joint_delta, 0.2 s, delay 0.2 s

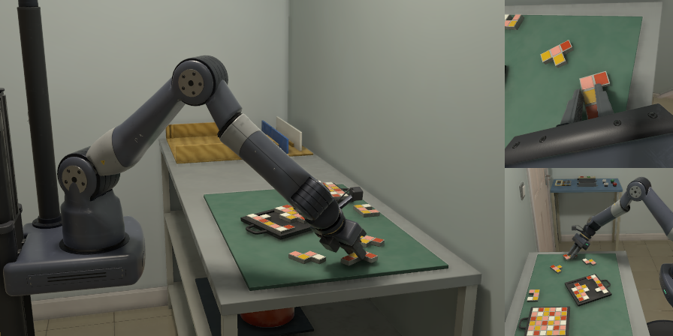R joints 30 57 73 -120 -44 -104, 652 -187 40, 60 35 -72, 51 -86 0, 23. Torso joints 508. Base. Camera 170 -1378 588, 19 94 -27, 98 -20 -1

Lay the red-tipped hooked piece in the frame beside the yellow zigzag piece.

R478423607603532438477 B500500500
